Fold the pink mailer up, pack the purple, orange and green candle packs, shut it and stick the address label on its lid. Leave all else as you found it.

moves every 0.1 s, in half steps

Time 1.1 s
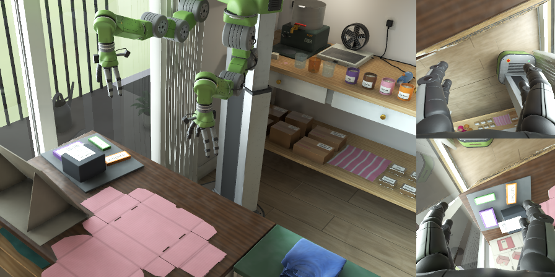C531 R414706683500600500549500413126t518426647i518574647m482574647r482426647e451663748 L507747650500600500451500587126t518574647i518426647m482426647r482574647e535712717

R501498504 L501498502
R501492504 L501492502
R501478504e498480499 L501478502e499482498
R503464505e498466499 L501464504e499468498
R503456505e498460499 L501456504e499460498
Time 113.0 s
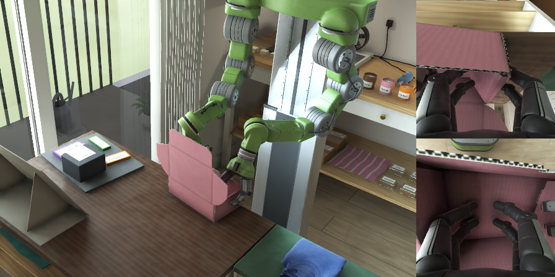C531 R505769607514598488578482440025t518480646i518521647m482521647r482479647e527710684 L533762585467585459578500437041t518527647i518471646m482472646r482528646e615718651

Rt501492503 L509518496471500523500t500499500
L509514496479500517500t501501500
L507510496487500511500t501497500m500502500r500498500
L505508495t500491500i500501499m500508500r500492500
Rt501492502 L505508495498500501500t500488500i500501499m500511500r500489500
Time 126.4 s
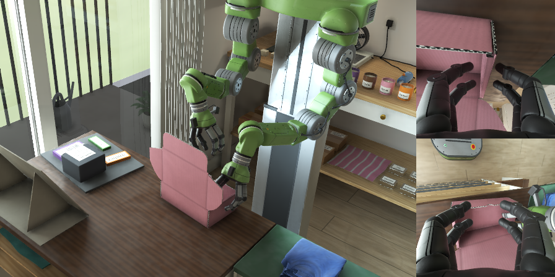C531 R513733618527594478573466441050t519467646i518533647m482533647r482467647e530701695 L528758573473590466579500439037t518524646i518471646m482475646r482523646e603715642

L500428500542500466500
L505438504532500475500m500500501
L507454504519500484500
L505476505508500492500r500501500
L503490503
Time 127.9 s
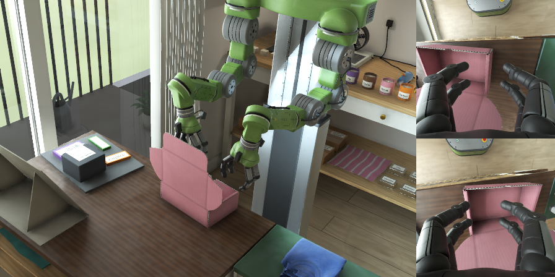C531 R497736613516598486571479433055t519464646i518535647m482535647r482464647e524699685 L540737579483598514573522435059t518538646i518462647m482463647r482537646e598695629

R453502543508512510500t500483500i500517500m500517500r500483500 L616506470504496501500
R454500556508514508500t500482500i500519500m500518500r500482500 L617506468502496501500
R453502564508514508500t500482500i500519500m500519500r500481500 L615508467502496501500
R455504566510514509500t500483500i500519499m500519499r500481499 L615508467502496499500
R455504564510514509500t500484500i500518499m500519499r500481499 L613506467502496499500
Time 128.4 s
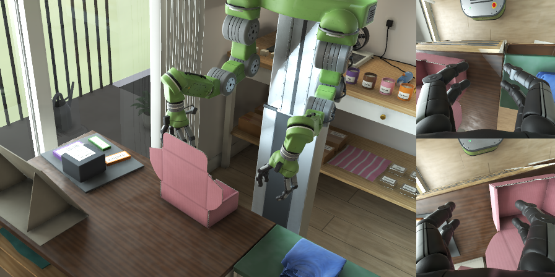C531 R484737627507599492564489424110t519437647i518563647m482562647r482437647e523699691 L569739571481597515575525438060t518538646i518462647m482463647r482537646e609696631

R456502563511514507500t500486498i500515497m500516497r500485497 L613506467
R458502561511514507500 L610508468500496500500
R462502556509514507500t500494498 L604506470500496500500
R471502544507510506500 L579504478
R479500530505506505500t500499500i500501500r500499500 L553502488501498498500
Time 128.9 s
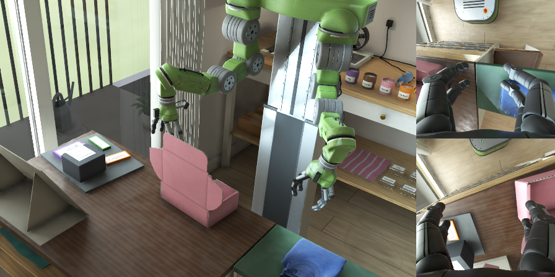C531 R473738641501600499555498416126t519421644i518577644m482578644r482423644e523699696 L595740562479596516576526441060t518538646i518462647m482463647r482537646e616695628

R489500516 L526502495
hold
hold
hold
L501498502
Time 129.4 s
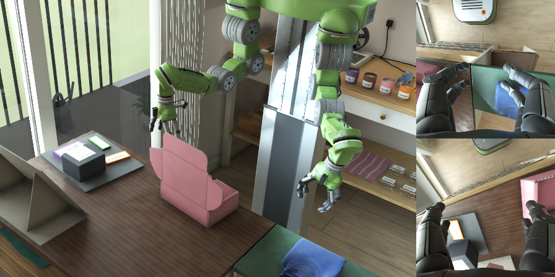C531 R472738643500600500554500416126t519422645i518578644m482578644r482422644e523699696 L598741562480597516577526441060t518538646i518462647m482463647r482537646e616695627

hold
hold
L501498502
hold
L501498502
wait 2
B503497500
B511489500
B523478499
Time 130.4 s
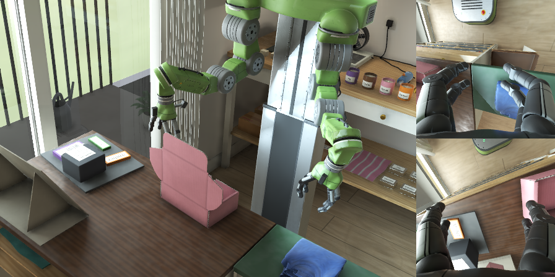C531 R471737643499600500554500416126t519422645i518578644m482578644r482422644e520699696 L598740561479597516577526441060t518538646i518462647m482463647r482537646e614695627

B533469499
R483508502 B539463499
B539462499
B535466498
R510496503500500500500 B527475499
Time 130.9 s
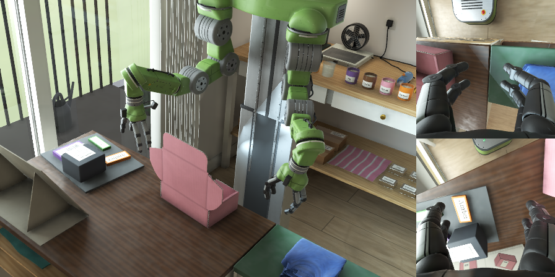C531 R442739639501600500553500415126t519422645i518578644m482578644r482422644e495699692 L568741557481597516577525441060t518538646i518462647m482463647r482537646e588695623

R517490505 B516486500
hold
hold
hold
hold
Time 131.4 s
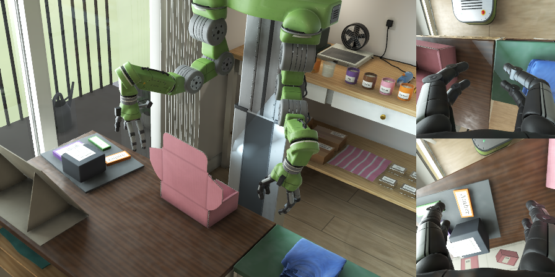C531 R440737639500600500553500415126t519422645i518578644m482578644r482422644e490699692 L567740557479597516577526441060t518538646i518462647m482463647r482537646e583695622

hold
hold
hold
hold
hold
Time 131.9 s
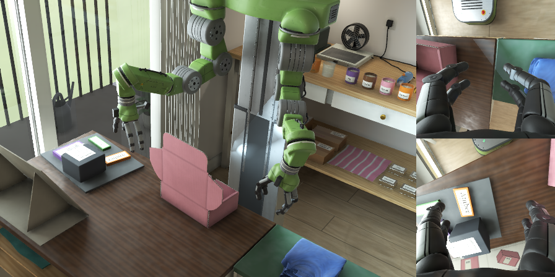C531 R438738639500600500553500415126t519422645i518578644m482578644r482422644e490699691 L564740556480597516577526441060t518538646i518462647m482463647r482537646e583695622

hold
R488500505500490500500
R470502510500476500500
R447502519500456500500
R430500527500440500500
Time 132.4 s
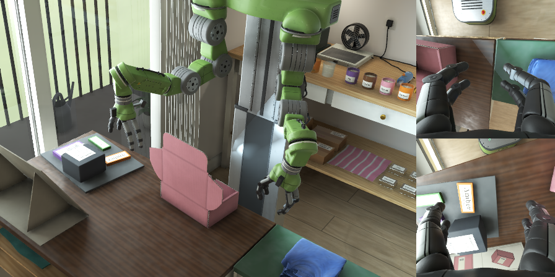C531 R433738640500600500567500426126t519422645i518578644m482578644r482422644e486700690 L565741556480597516577526441060t518538646i518462647m482463647r482537646e583695622

R421498532500432500500e453496489
R418498534499428502500e452488493
R416500533499426502500e450486494
R416500533499424502500e446488493
R414500533499424504500e445490495
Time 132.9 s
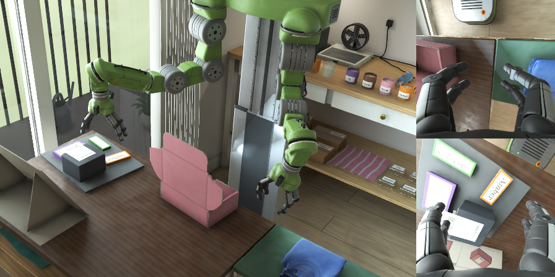C531 R411738648501600500598499482126t519422645i518578644m482578644r482422644e473697688 L565740557480597516577526441060t518538646i518462647m482463647r482537646e583695622

R414500533499424504500
R414500533499426502500
R414498533499426502500
R416502533499426504500
R423504531499432504500t500499499i500502499m500502499r500498499
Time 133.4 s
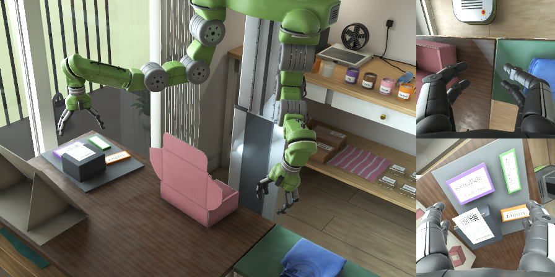C531 R388739656502600500588499548126t519422645i518578644m482578644r482422644e456695687 L565740557480597516577526441060t518538646i518462647m482463647r482537646e583695622

R439514525499444504500t500497498i500503498m500503498r500497498
R458522517499460504500
R478526511499478504500
R493522504
R502514501
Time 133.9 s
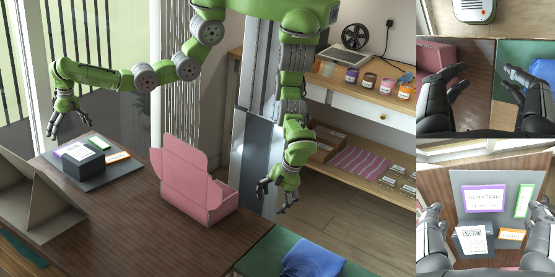C531 R378745660501600500569500573126t519419643i518581643m482581643r482419642e448697687 L565740557480597516577526441060t518538646i518462647m482463647r482537646e583695622

R502504501501500502500
R502498501
hold
hold
hold
R504498501
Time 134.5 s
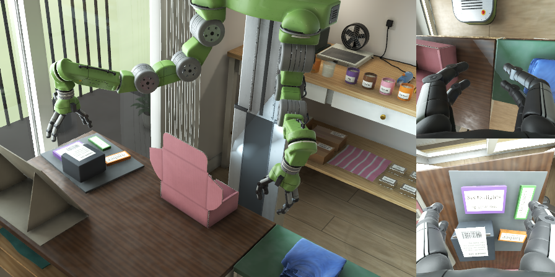C531 R378745660500600500569500573126t519419643i518581643m482581642r482419642e449697687 L565740557480597516577526441060t518538646i518462647m482463647r482537646e583695622

R504498499
hold
hold
hold
R502508499
R502520494e502498499
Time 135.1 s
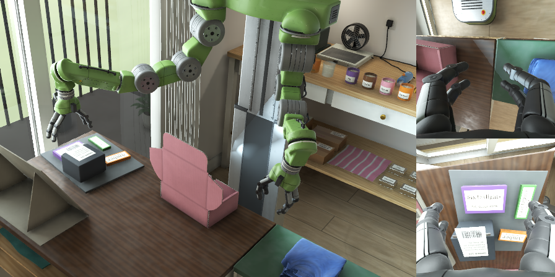C531 R378746659500600500569500573126t519419643i518581643m482581642r482419642e449698687 L565740557480597516577526441060t518538646i518462647m482463647r482537646e583695622

R502540492
R502556494
R503566497
R502562499
R504554501
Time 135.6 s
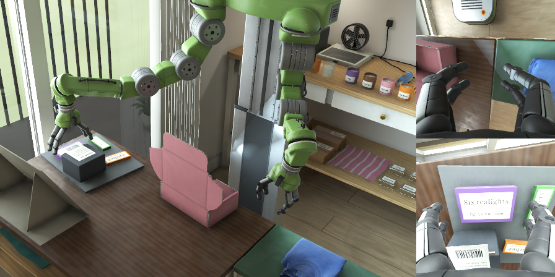C531 R378760657500600500569499573126t519419643i518581643m482581642r482419642e450701686 L565740557480597516577526441060t518538646i518462647m482463647r482537646e583695622

R503542503
R501526502
R501516502
hold
R502502501
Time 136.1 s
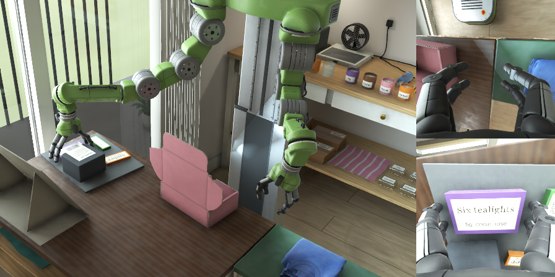C531 R378767658500600500569500573126t519419643i518581643m482581642r482419642e450704687 L565740557480597516577526441060t518538646i518462647m482463647r482537646e583695622

hold
hold
Rt500507503i500498501m500498501r500502501
Rt500512504i500492504m500493504r500507504
Rt500514503i500489504m500489504r500511504
Rt500508501i500489503m500489503r500510503
